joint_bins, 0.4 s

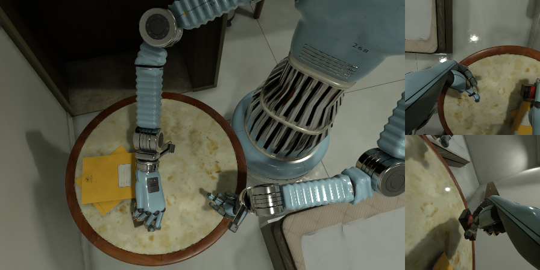R joints 61 58 -84 69 -85 -5 132, 685 -254 559, 38 -32 -87, 64 77 0, 18, tips 17 60 128, 16 118 128, 7 69 80, -9 62 61, -21 62 53. L joints 57 20 -46 76 57 -76 138, 550 -98 592, -3 -93 -36, -1 -36 93, 32, tips 16 -65 127, 25 -113 128, 7 -114 128, -11 -114 122, -27 -117 106. Torso joints 227. Camera 757 -65 1501, -38 -17 -91, -49 87 4

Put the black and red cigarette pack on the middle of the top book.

132 131 119 131 151 122 113 7 128 128 128 128 128 128 128 128 128 128 129 127 128 129 127 128 128 128 128 128 128 128 77 128 128 128 128 128 128 128 128 128 128 128 128 128 128 128 128
